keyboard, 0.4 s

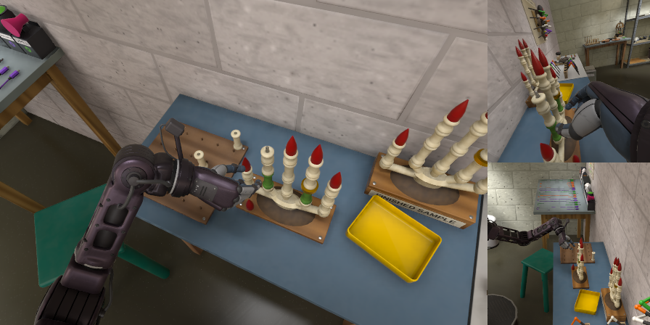R -30 489 258, 55 63 54, 70 0 -71, 18, tips 13 18 104, 13 60 105, 6 37 62, -9 34 55, -18 33 50. Base. Camera 672, -7 86 51, 100 8 0

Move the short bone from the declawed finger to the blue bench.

> d28 r16 w24 e3 x1
